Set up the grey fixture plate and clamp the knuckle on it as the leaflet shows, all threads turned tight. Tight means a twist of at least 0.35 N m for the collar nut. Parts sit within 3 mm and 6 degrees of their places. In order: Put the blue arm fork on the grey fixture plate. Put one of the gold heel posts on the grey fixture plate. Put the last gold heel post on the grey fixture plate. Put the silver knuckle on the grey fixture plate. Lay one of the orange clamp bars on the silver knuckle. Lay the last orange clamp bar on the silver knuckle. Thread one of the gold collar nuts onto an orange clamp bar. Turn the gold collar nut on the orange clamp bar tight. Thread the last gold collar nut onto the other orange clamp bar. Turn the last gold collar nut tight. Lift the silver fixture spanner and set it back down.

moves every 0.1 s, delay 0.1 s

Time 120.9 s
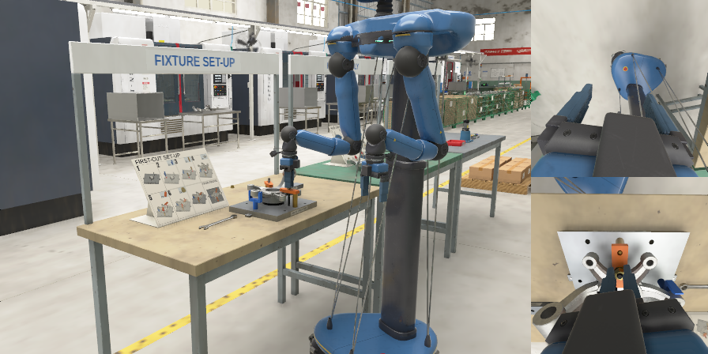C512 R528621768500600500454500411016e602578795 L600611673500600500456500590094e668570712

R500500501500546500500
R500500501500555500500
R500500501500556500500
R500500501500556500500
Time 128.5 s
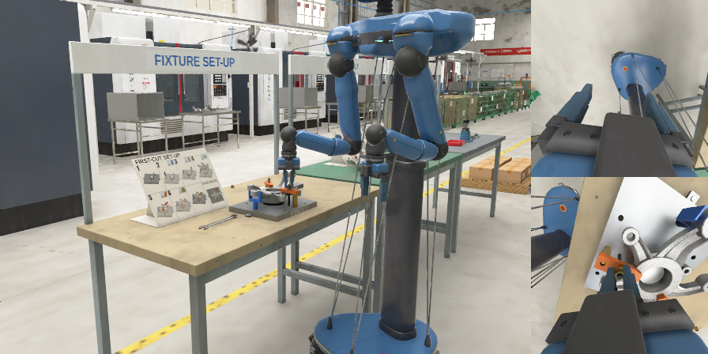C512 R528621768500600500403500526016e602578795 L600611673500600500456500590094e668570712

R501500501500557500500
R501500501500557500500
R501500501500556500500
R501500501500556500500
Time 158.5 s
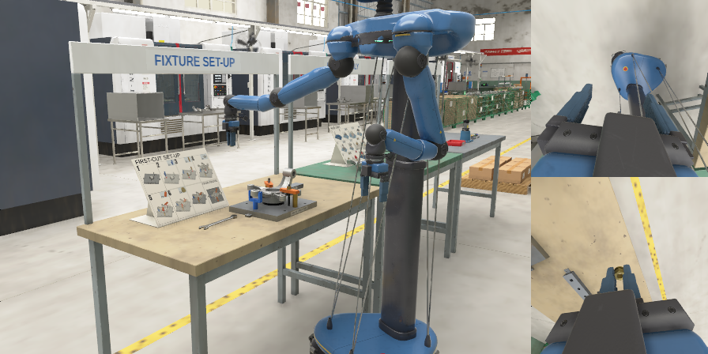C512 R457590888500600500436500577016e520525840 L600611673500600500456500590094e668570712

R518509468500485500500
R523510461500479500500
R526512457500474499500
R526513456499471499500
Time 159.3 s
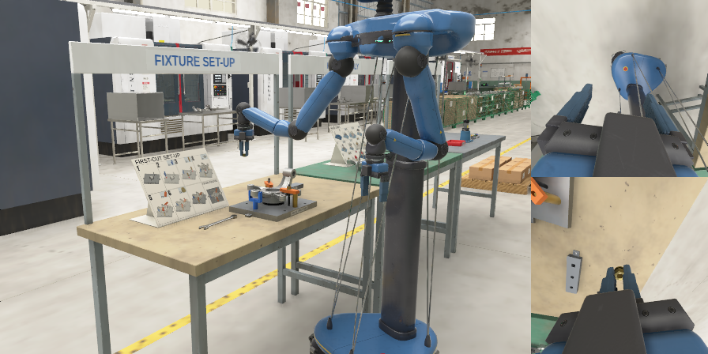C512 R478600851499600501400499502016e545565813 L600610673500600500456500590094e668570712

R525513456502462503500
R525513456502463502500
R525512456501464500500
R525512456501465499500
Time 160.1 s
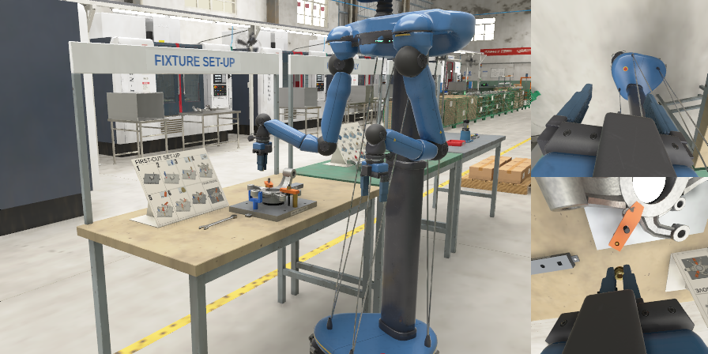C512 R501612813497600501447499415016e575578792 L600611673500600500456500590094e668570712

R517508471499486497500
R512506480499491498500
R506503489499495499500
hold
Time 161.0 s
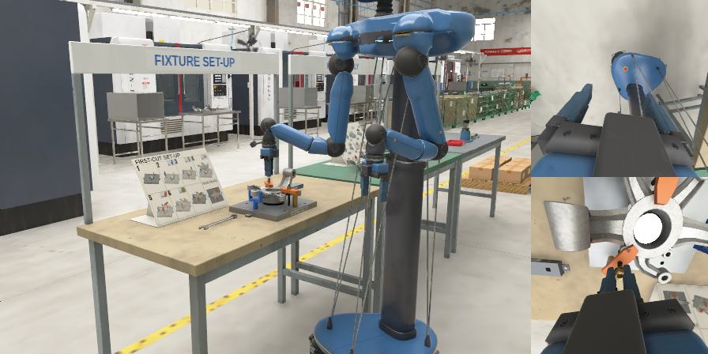C512 R506614803500600500462500408016e582579790 L600610673500600500456500590094e668570712

R500504499
R500506500
R500507500
R500507500
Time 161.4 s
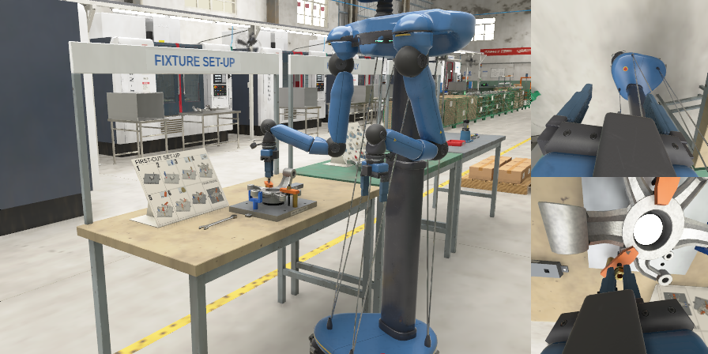C512 R507617803501600500462500408016e582579790 L600610673500600500456500590094e668570712

R500507500
R501507500
R501506500
R500505500500501501500
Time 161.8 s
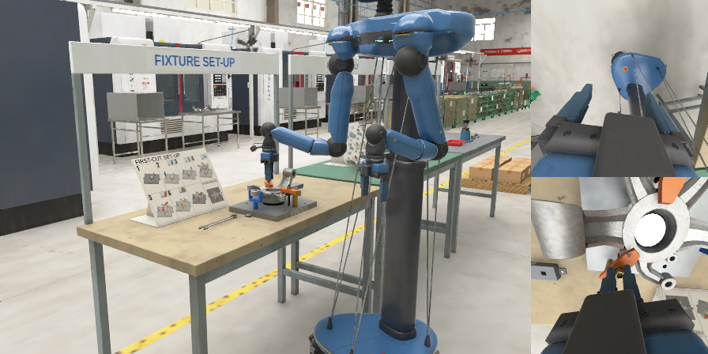C512 R507620803500600500461500408016e583579790 L600610673500600500456500590094e668570712

R500503500500517501500
R500503500500539500500
R500503500500551500500
R500503500500554500500
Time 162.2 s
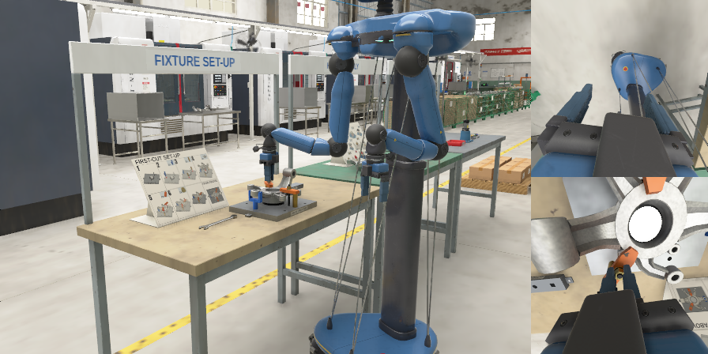C512 R507621803500600500429500429016e584579790 L601611673500600500456500590094e668570712

R500503500500555500500
R500503500500555500500
R500503500500555500500
R501503500500555500500
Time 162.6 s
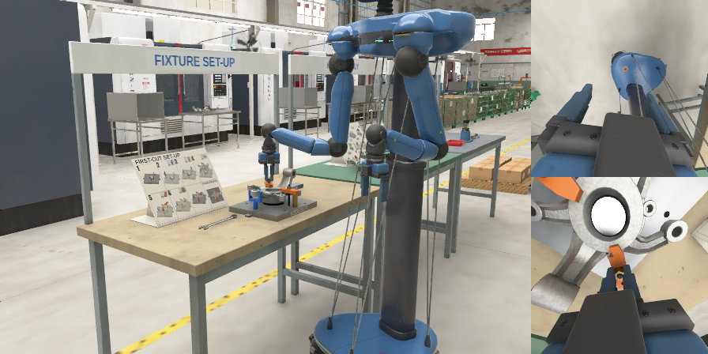C512 R506621803500600500400500494016e583579790 L601611673500600500456500590094e668570712

R501503500500555500500
R501503500500555500500
R501503500499554500500
R501503500499554500500
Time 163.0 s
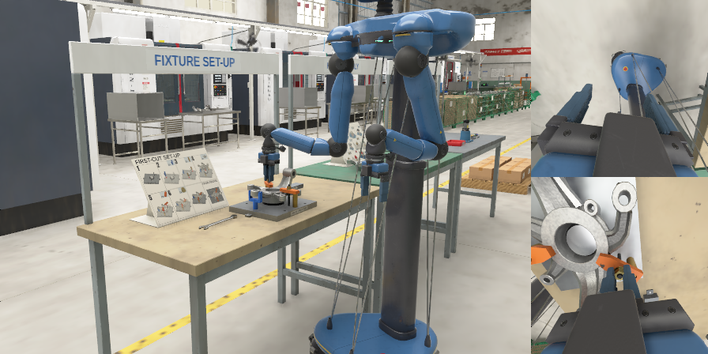C512 R506621803500600501429499570016e583579790 L600611673500600500456500590094e668570712

R501503500500555500500
R501503500500555500500
R501503500500555500500
R501503500500555500500
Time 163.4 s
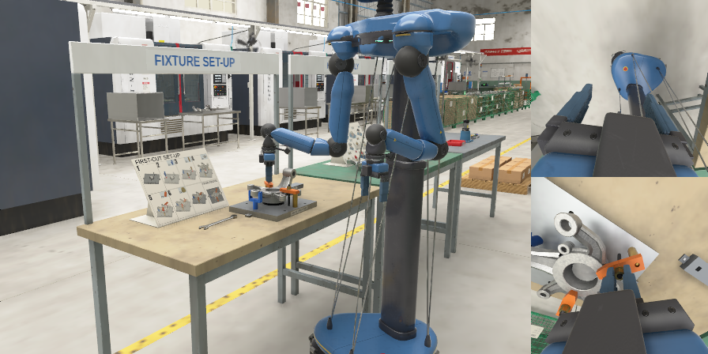C512 R506621803500600500515500599016e583579790 L600610673500600500456500590094e668570712

R501503499500555500500
R501503499500555500500
R501503499499555500500
R501503499500555500500
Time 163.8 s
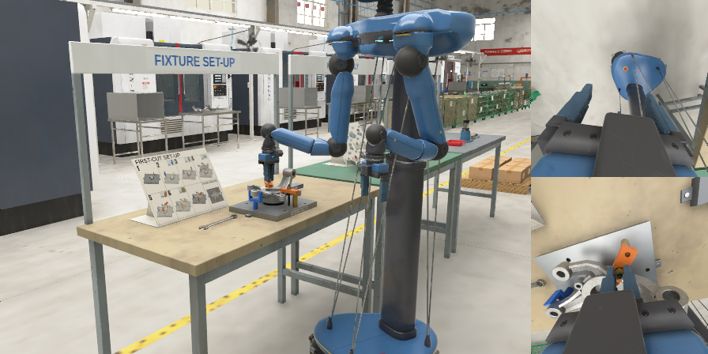C512 R506621803500600501577500564016e583579790 L600610673500600500456500590094e668570712

R501503499500554500500
R501503499500554500500
R501503499500555500500
R501503499500555501500
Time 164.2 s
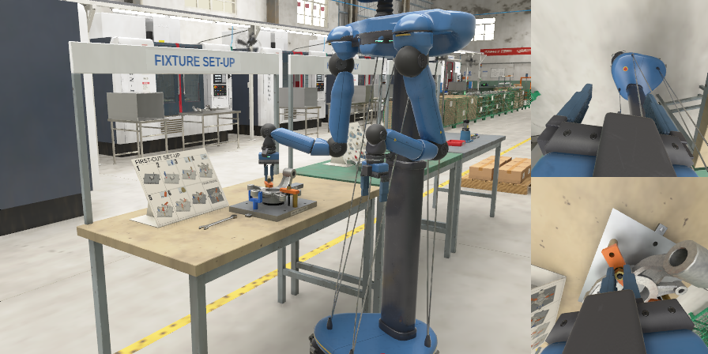C512 R506621803500600501599500486016e583579790 L601610673500600500456500590094e668570712

R501503499500555501500
R500503499499555500500
R500503499499554500500
R500503499500554500500
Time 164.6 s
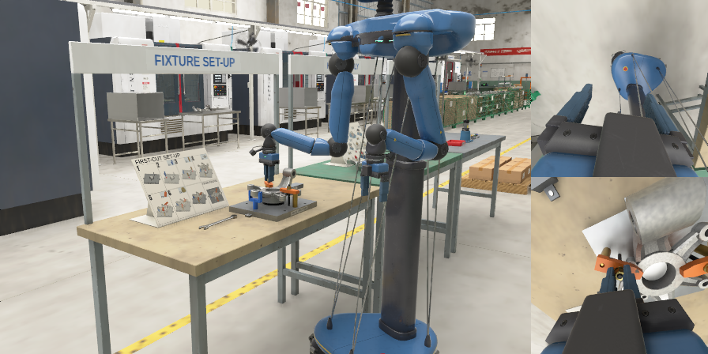C512 R507621803500600500556500417016e583579790 L601610673500600500456500590094e668570712

R500503499500538500500
R500503499500516500500
hold
hold
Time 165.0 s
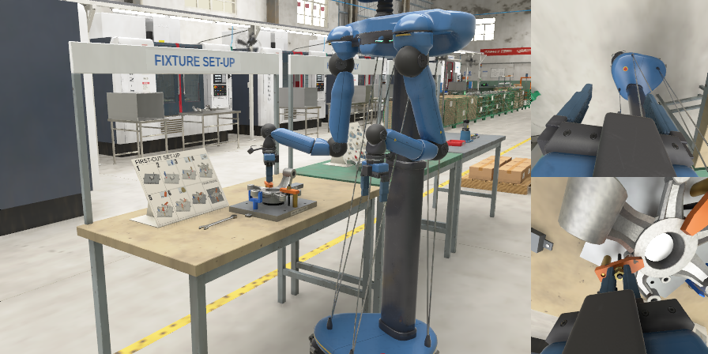C512 R507621803500600500504500400016e583579790 L601610673500600500456500590094e668570712

R500503499500500500510
hold
hold
hold
hold
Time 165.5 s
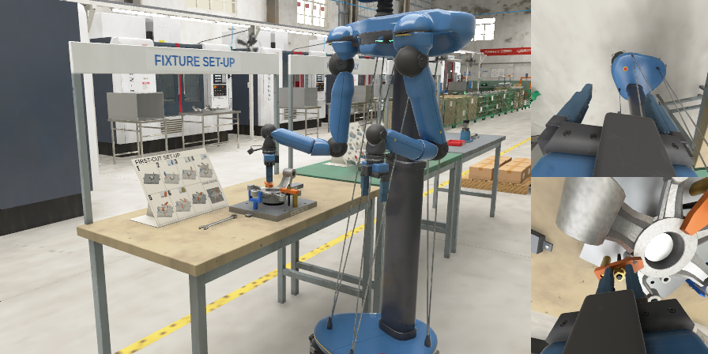C512 R507622803500600500504500400026e584579790 L600611673500600500456500590094e668570712

hold
R500498501500493500500
R500497501500471500500
R500496500500452500500
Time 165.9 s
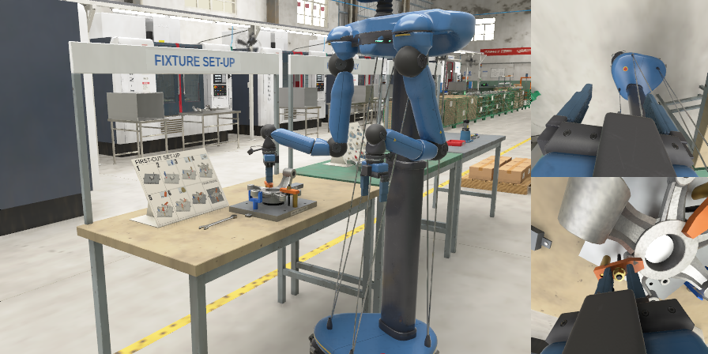C512 R506621803500600500524500403026e584579790 L600610673500600500456500590094e668570712

R500497500500445500500
R500499500500444500500
R500500500500444500500
R500500500500443500500
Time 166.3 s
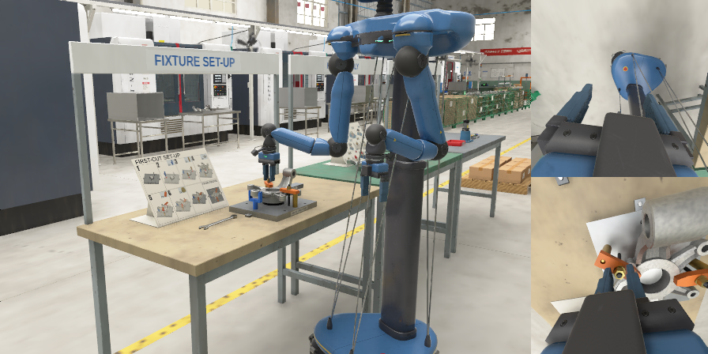C512 R506621803500600501589501454026e584579790 L600610673500600500456500590094e668570712

R500500500500443499500
R500500500500444499500
R500500500500444500500
R501500500500443500500
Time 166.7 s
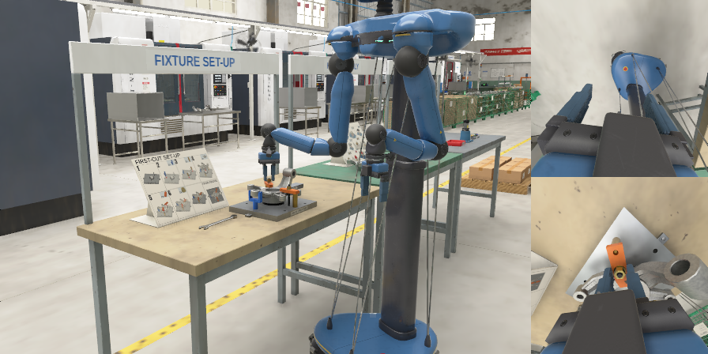C512 R506621803500600500592500539026e584579790 L600610673500600500456500590094e668570712

R500500500500443500500
R500500500500444499500
R500500500500444499500
R500500500500443500500
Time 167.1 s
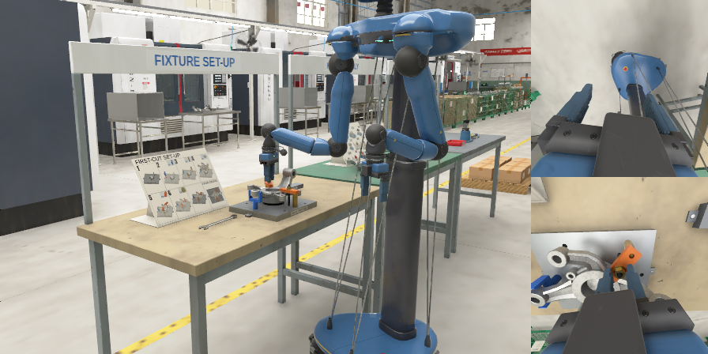C512 R506621803500600500529500596026e583579790 L600610673500600500456500590094e668570712

R500500500500444500500
R500500500500444500500
R500499500500443500500
R500500500500443500500
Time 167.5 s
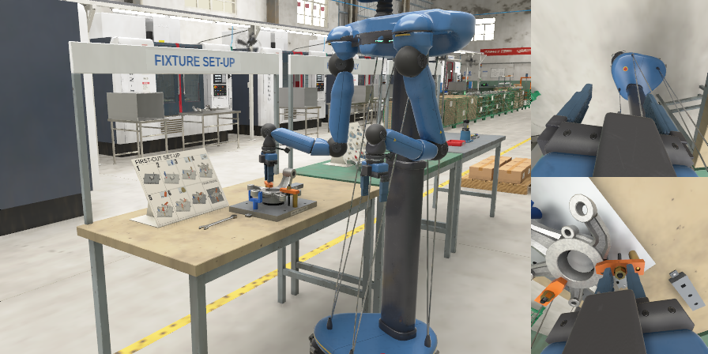C512 R506621803500600500445500584026e584579790 L600610673500600500456500590094e668570712

R500500500500443500500
R500500500500444500500
R500500500500444500500
R500500500500444500500
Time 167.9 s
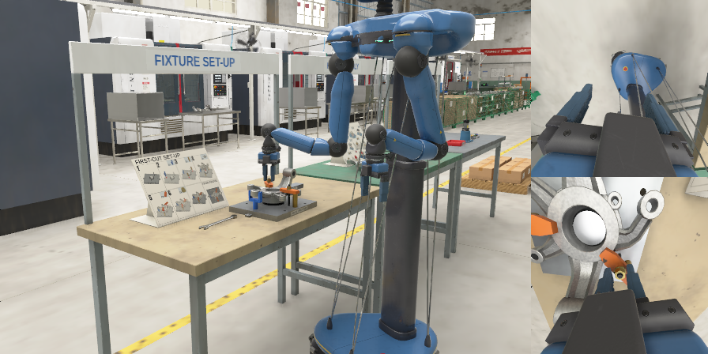C512 R506621803500600500401500512026e583579790 L600610673500600500456500590094e668570712

R500499500500443500500
R501499500501450500500
R501500500501473500500
R500500500500492500500
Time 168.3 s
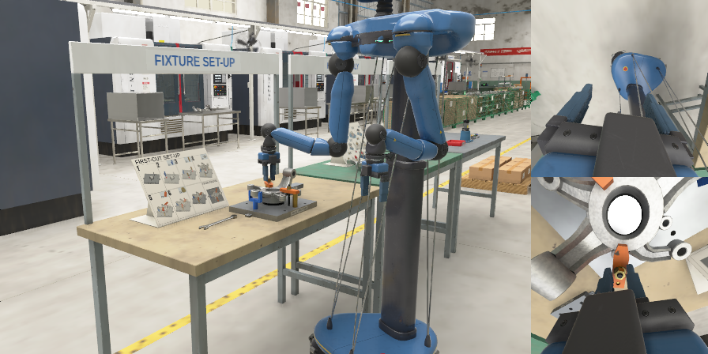C512 R507621803500600501415500447026e584579790 L600610673500600500456500590094e668570712

hold
R500500500
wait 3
R500500500
hold
hold
R500500500500500500474
hold
hold
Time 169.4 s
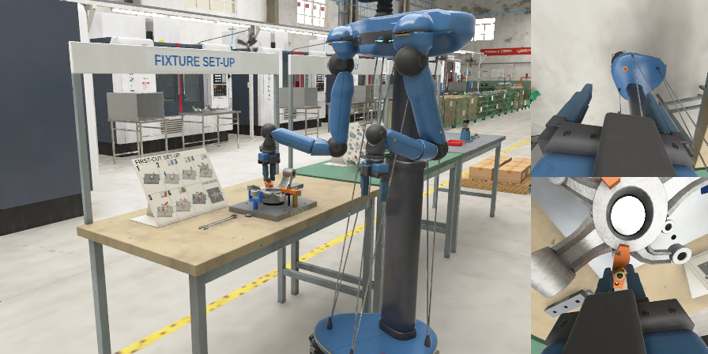C512 R506621803500600500415500447026e584579790 L600610673500600500456500590094e668570712

hold
hold
hold
R500500500500507500500
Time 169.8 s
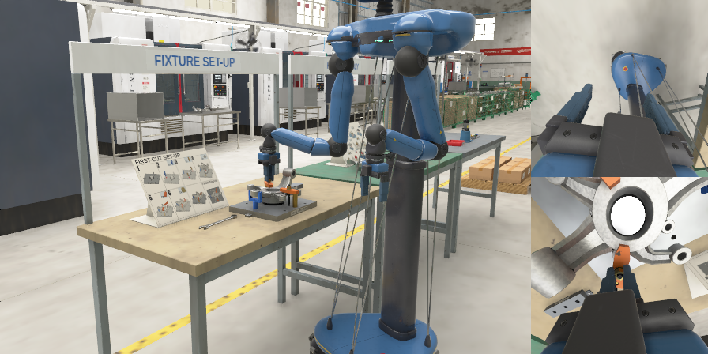C512 R506621803500600500415500447016e584579790 L600610673500600500456500590094e668570712

R500500500500529500500
R500500500500548500500
R500500500500555500500
R500500500500557500500
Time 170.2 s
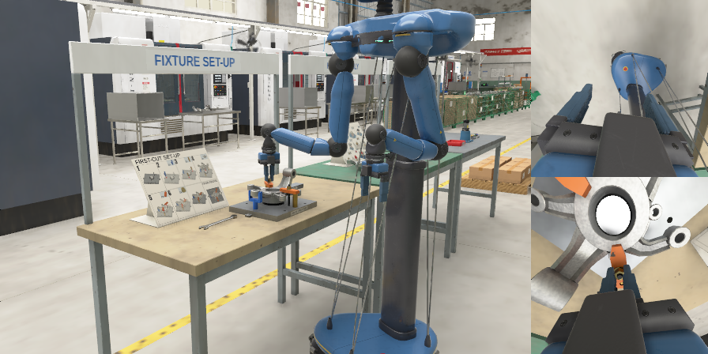C512 R506621803500600500400500495016e583579790 L600610673500600500456500590094e668570712

R501500500500557500500
R501500500500556500500
R501500500500556500500
R501500500500557500500
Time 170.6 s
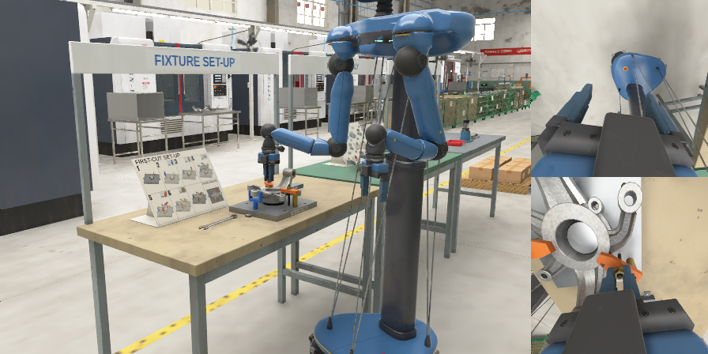C512 R506621803500600500432500573016e583579790 L600610673500600500456500590094e668570712

R501500500500557500500
R501500500500556500500
R501500500500556500500
R501500500500557500500
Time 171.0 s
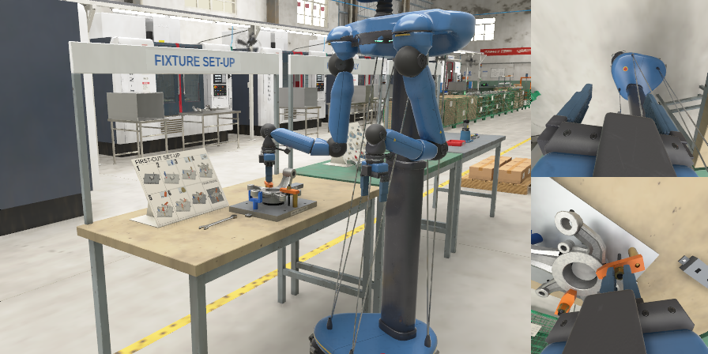C512 R506621803500600500512500599016e583579790 L600610673500600500456500590094e668570712

R501500499500557500500
R501500499500556500500
R501500499500556500500
R501500499500557500500
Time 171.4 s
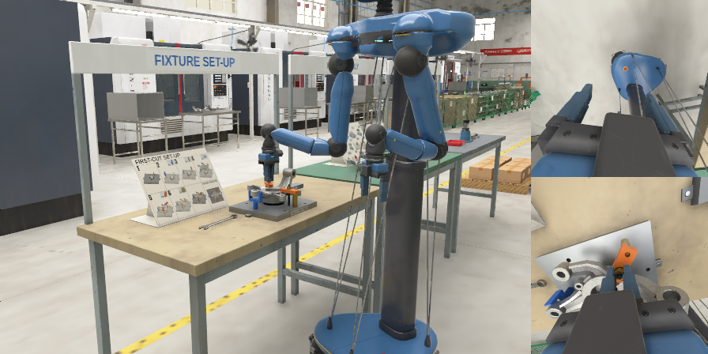C512 R506621803500600500584500554016e583579790 L600610673500600500456500590094e668570712

R501500499500557500500
R501500499500556500500
R501500499500556500500
R500500499500556500500
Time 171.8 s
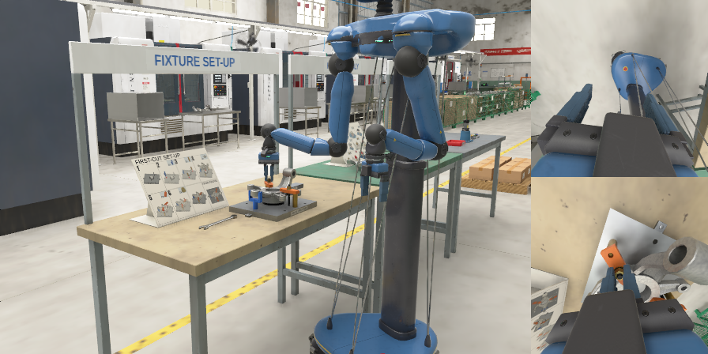C512 R506621803500600500598500481016e584579790 L600610673500600500456500590094e668570712

R500500499500557500500
R500500499500557500500
R500500499500556500500
R500500499500549500500
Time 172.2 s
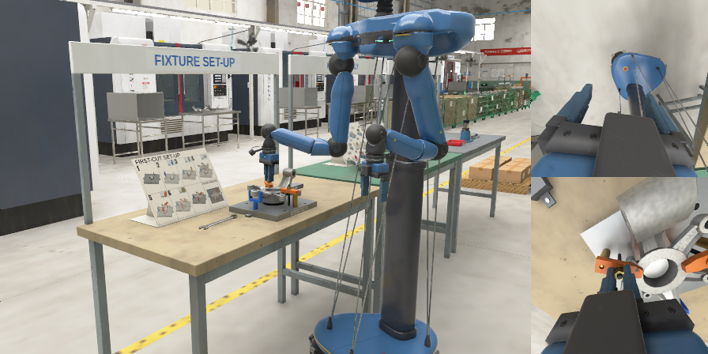C512 R507621803500600500538500408016e584579790 L600610673500600500456500590094e668570712

R500500499500528500500
hold
hold
R500500499500500500510
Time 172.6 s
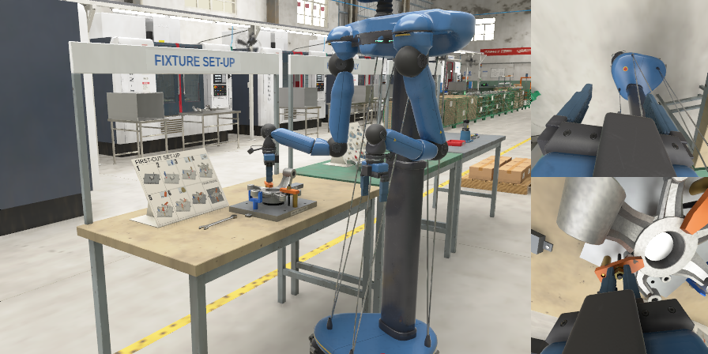C512 R507621803500600500503500400016e584579790 L600610673500600500456500590094e668570712

hold
hold
hold
hold
hold
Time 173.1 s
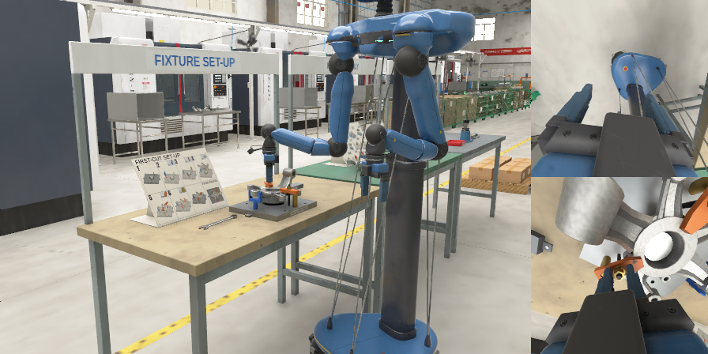C512 R507621803500600500503500400026e584579790 L600610673500600500456500590094e668570712

R500500501500499500500
R500500501500482500500
R500499501500459500500
R500499500500447500500
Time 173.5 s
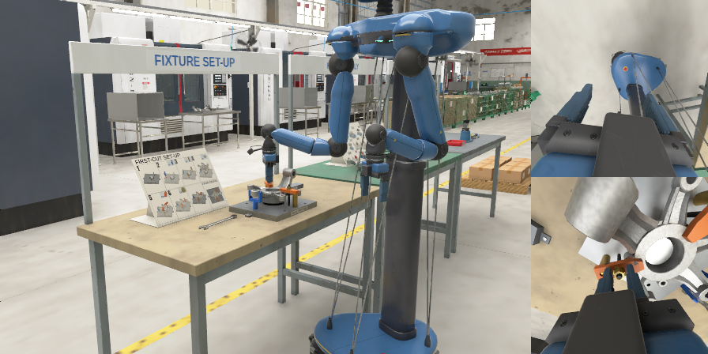C512 R507621803500600500524500403026e584579790 L600610673500600500456500590094e668570712

R500500500500444500500
R500500500500443500500
R500500500500443500500
R500500500500443500500
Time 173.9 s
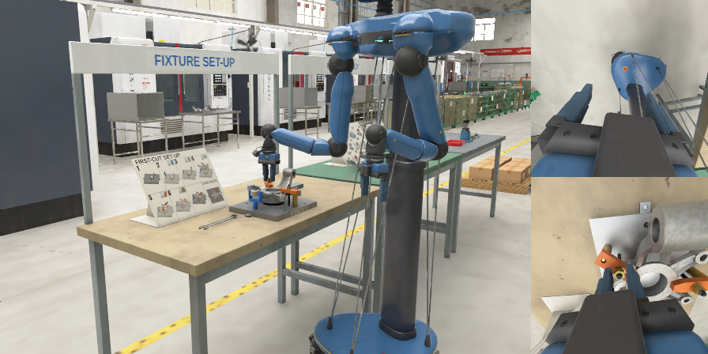C512 R506621803500600500594500465026e584579790 L600610673500600500456500590094e668570712

R500500500500444500500
R500500500500444500500
R500499500500443500500
R500499500500443500500
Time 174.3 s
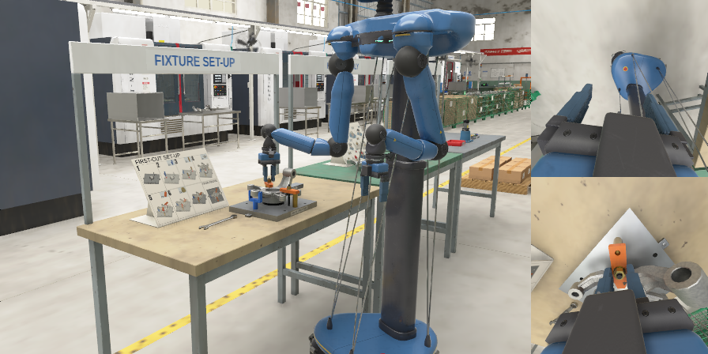C512 R506621803500600500587500549026e584579790 L600610673500600500456500590094e668570712

R500500500500444499500
R500500500500444499500
R500500500500443500500
R500500500500443500500
